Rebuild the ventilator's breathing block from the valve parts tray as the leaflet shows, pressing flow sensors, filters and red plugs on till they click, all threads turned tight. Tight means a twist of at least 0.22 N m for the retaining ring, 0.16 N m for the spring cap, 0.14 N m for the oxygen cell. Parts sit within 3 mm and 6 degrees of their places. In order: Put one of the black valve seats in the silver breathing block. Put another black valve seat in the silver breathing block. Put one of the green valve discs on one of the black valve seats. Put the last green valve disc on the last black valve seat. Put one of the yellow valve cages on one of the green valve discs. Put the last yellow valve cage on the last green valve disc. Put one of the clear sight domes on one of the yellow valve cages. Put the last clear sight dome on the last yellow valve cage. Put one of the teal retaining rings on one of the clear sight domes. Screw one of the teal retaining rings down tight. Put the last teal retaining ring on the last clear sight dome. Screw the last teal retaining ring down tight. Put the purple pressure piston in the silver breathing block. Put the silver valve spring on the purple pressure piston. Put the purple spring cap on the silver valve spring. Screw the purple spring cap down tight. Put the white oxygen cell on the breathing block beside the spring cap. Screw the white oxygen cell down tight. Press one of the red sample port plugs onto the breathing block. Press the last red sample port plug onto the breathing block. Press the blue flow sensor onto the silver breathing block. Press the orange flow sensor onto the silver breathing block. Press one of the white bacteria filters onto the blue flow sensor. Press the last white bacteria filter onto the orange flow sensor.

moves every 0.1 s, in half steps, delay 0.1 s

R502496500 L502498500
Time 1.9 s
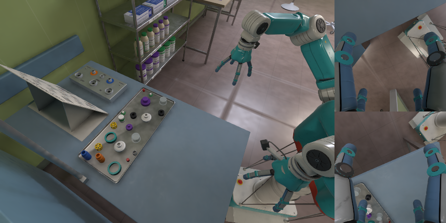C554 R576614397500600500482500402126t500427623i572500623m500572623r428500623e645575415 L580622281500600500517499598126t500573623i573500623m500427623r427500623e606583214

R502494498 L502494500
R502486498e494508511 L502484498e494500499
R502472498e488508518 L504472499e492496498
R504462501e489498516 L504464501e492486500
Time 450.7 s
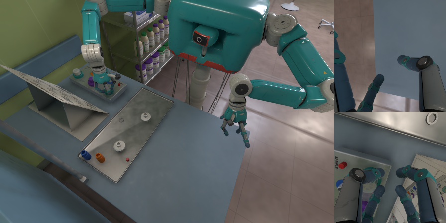C554 R423650398500600501414501450030t500478623i522500623m500522623r478500623e417573466 L570642333512592463403503477035t500525624i596500608m500476623r404500608e636593342

hold
R502498502
hold
hold
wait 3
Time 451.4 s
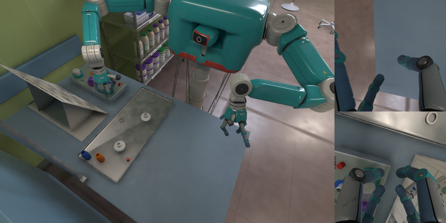C554 R423650398500600500414500449030t500478623i522500623m500522623r478500623e417574466 L570642333512592463403503477035t500525624i596500608m500476623r404500608e636593342

B500500503
B500500513
B499500528
R502496500 L504498503 B499501542
B499502553
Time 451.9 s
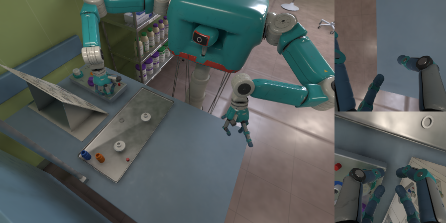C554 R425650391500600500416500445030t500478623i522500623m500522623r478500623e416574456 L576642334514592464404503472035t500525624i596500608m500476623r404500608e643593348

R500498498 L502498498 B499503562
B499505570
R502498500 B500507573
R502498500500498500500 L502498502 B499509570
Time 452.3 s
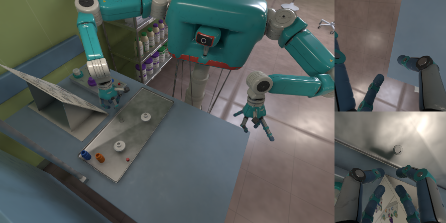C554 R439650367500600500428500430030t500478623i522500623m500522623r478500623e417574428 L598642341520592467411503454035t500525624i596500608m500476623r404500608e662593368

B499512568
L500496502 B500514565
R502496500 B500517557
B501518546
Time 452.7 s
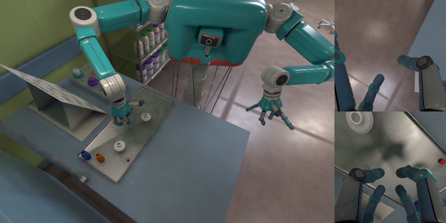C554 R456650347500600500444500417030t500478623i522500623m500522623r478500623e423574404 L617642351526592471422503438035t500525624i596500608m500476623r404500608e674593389

B502520536
R500498502 B503521518
R498498502500502500500 L498498500
R497498504
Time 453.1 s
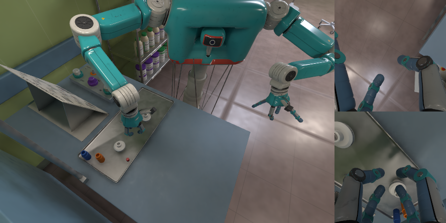C554 R466650338500600500451500413030t500478623i522500623m500522623r478500623e426574395 L626642356529592474427503431035t500525624i596500608m500476623r404500608e678593397

hold
hold
L500498498
R500498502
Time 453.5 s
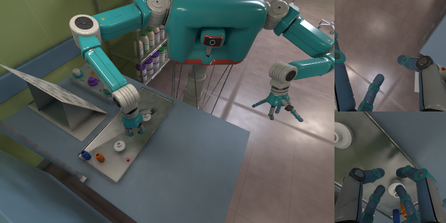C554 R465650339500600500450500413030t500478623i522500623m500522623r478500623e426574395 L625642356529592474427503431035t500525624i596500608m500476623r404500608e678593397

R499496504
hold
hold
hold
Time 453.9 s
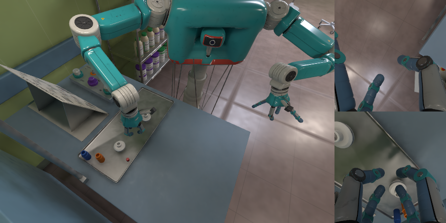C554 R465650339500600500450500413030t500478623i522500623m500522623r478500623e426574395 L625642356529592474427503432035t500525624i596500608m500476623r404500608e678593396

R495498483500484500500 B500500500
R488498467500468500500
R488496461498462500500
R486498458498462500500
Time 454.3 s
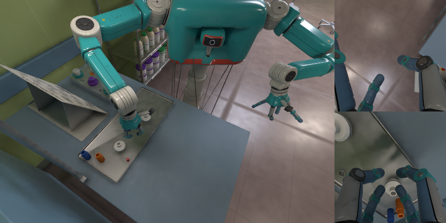C554 R463650335500600500464500407030t500478623i522500623m500522623r478500623e428575393 L625642357529592474427503432035t500525624i596500608m500476623r404500608e678593397

R488500457500462500500
R487500456500462502500
R486500458500462502500
R488502459498462500500
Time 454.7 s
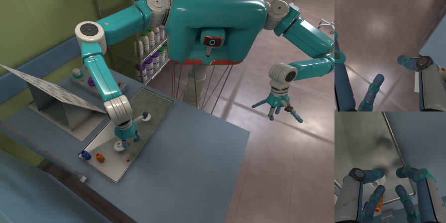C554 R460651325500600501491501400030t500478623i522500623m500522623r478500623e433578388 L625642356528592474427503432035t500525624i596500608m500476623r404500608e678593396

R488508459498462500500
R489514463500462502500
R493524474500472502500
R495532487498484500500
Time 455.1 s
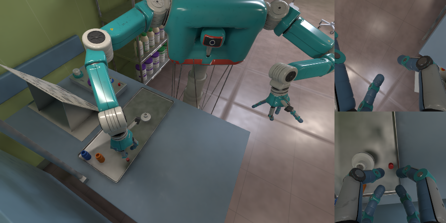C554 R458654316500600501519501402030t500478623i522500623m500522623r478500623e440582383 L625642356528592474427503432035t500525624i596500608m500476623r404500608e678593396

R497522495
R498506500
hold
hold
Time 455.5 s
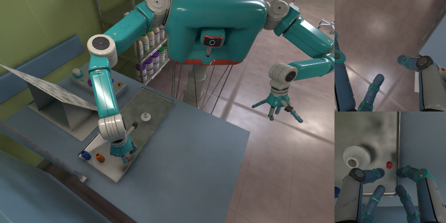C554 R457658315500600500523500403030t500478623i522500623m500522623r478500623e441584383 L625642356528592474427503432035t500525624i596500608m500476623r404500608e678593396

R498518502t500502499i498500499m500497499r502500499
R495540503t500507497i490500496m500489495r510500496
R495554503t500502499i497500499m500496498r503500499e516526493
R496554501t500507498i489500496m500489496r510500496
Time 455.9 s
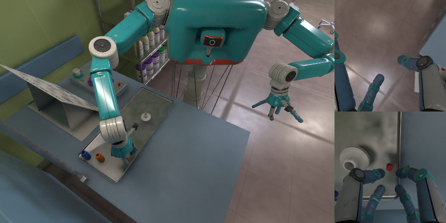C554 R457664315500600500523500403021t500482621i517500621m500516621r483500621e443588382 L625642356528592474427503432035t500525624i596500608m500476623r404500608e678593396

R500546502t500497502i504500503m500505503r496500503
R499534504t500502499i497500499m500497499r504500499
R500516502t500496502i506500503m500507503r494500503
hold
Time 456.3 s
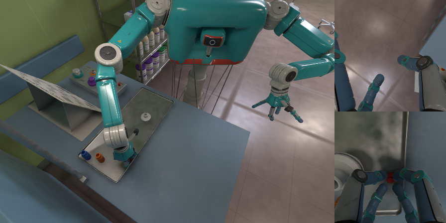C554 R456673315500600500523500403018t500483621i515500621m500515621r485500621e445593382 L625642356529592474427503432035t500525624i596500608m500476623r404500608e678593396

hold
hold
Rt500504500i496500500m500496500r504500500
R497496504m500496500
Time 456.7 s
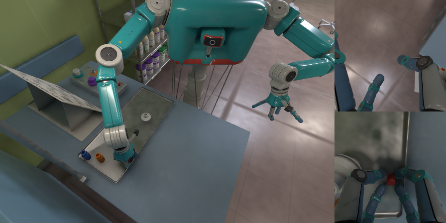C554 R456674315500600500523500403025t500480623i519500623m500519623r480500623e445593382 L625642356529592474427503432035t500525624i596500608m500476623r404500608e678593396

Rt500505500i495500500m500496500
R500498502t500504500i495500500m500496500r505500500
Rt500504500i495500500m500496500
Rt500505500i495500500m500495500r504500500
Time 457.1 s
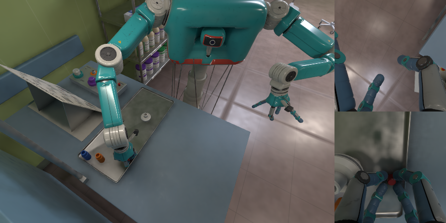C554 R456674315500600500523500403015t500486623i514500623m500515623r486500623e445593382 L625642356529592474427503432035t500525624i596500608m500476623r404500608e678593396

Rt500504500i495500500m500495500r505500500
Rt500503498i494500497m500495497r505500497
Rt500511493i483500489m500483489r517500489
Rt500518487i473500479m500473480r527500480
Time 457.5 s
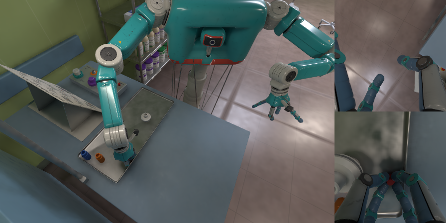C554 R456673315500600500523500403010t500489623i511500624m500512623r488500623e445593382 L625642356529592474427503432035t500525624i596500608m500476623r404500608e678593396

Rt500520486i471500477m500471478r529500478
Ri472500479m500472479
Rt500518488i473500480
hold
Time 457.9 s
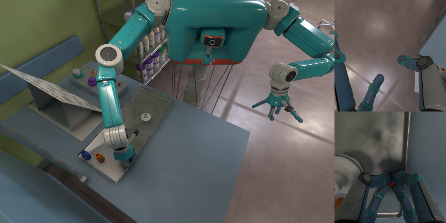C554 R456674315500600500523500403007t500491621i509500622m500512622r488500622e445593382 L625642356529592474427503432035t500525624i596500608m500476623r404500608e678593397

hold
hold
Re504482493
Re509470486
